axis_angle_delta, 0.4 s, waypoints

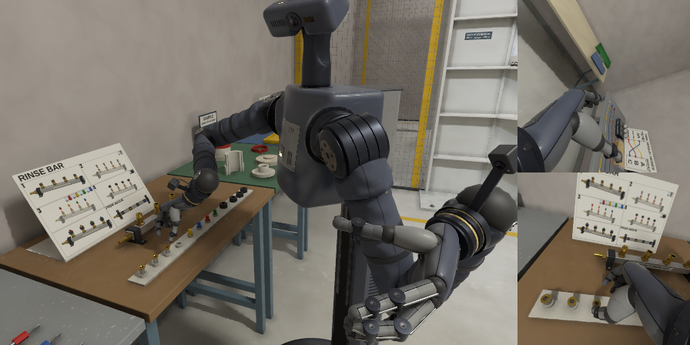R 460 -167 73, 34 25 -91, 60 -80 1, 28, tips 15 17 125, 15 77 125, 6 44 74, -10 41 66, -22 39 59. L 221 496 362, 95 -30 5, -29 -90 33, 96, tips 15 12 123, 21 -106 124, 4 -106 125, -13 -107 122, -28 -104 102. Base. Camera 385 766 575, -22 -92 -33, -97 25 -3

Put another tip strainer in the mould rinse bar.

right position: -0.4 0.7 -1.2; rotation: -0.26 0.81 0.52 0.2; gripper: 2.9; thumb: 0.0 0.0 0.0; index: 0.0 0.1 0.0; middle: 0.0 0.0 0.0; ring: 0.0 0.0 0.0; little: 0.0 0.0 0.0
left position: -0.1 0.0 0.0; rotation: 0.36 -0.83 -0.42 0.1
base: 0.0 0.0 0.0
